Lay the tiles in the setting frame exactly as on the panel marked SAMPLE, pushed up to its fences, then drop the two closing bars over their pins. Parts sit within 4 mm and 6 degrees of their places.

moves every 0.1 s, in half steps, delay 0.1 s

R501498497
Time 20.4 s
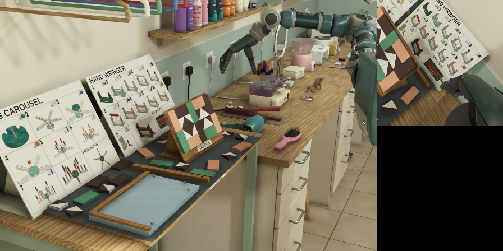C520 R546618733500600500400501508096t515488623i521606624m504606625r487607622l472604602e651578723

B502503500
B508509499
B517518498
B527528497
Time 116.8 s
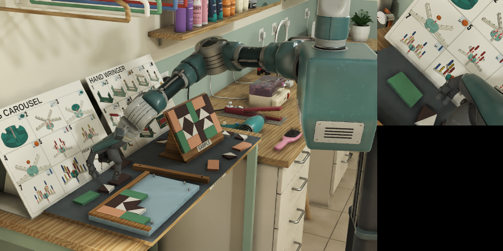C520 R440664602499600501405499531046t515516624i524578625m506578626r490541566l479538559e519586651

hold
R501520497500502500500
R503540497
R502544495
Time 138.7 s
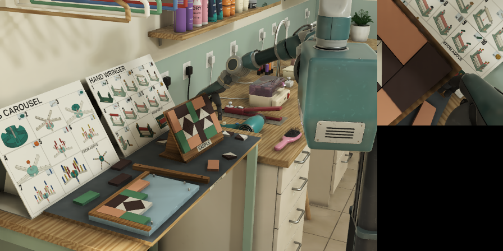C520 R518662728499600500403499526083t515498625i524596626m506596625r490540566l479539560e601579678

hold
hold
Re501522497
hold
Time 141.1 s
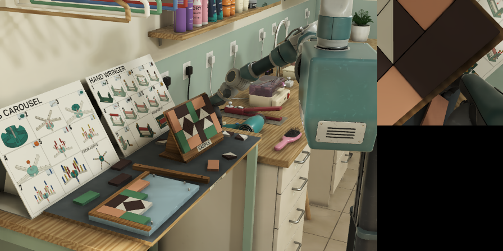C520 R518673728499600500404499528080t515497624i524591626m506593625r490541560l479540555e595581679

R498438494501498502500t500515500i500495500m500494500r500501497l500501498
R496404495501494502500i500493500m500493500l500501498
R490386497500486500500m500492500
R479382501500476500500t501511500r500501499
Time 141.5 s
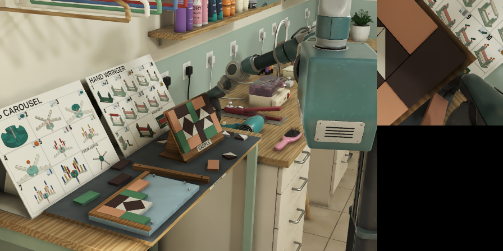C520 R518663728499600500403499526068t515505625i524588626m507589625r490542557l478541552e602580678

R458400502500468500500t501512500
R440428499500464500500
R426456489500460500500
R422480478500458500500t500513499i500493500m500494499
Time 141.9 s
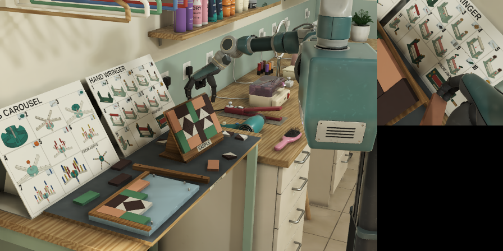C520 R511643729499600500400499506062t515508625i524586626m507584625r490543556l478542551e598579679

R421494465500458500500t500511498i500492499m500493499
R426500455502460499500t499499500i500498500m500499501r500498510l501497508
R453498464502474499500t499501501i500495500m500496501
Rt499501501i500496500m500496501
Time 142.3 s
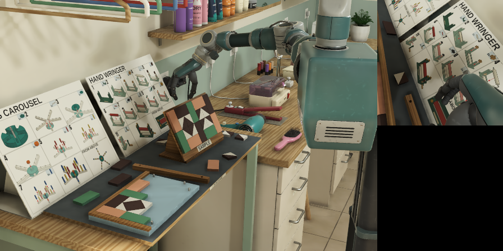C520 R494641723499600500403499476040t516522624i523577625m506577624r490542558l478541552e579577680

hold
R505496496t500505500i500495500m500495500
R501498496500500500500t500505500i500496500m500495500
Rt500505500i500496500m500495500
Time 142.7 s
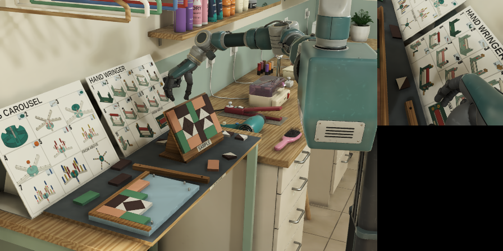C520 R492640721499600500404499472035t515523625i523573625m506573625r490541566l479539559e577577680

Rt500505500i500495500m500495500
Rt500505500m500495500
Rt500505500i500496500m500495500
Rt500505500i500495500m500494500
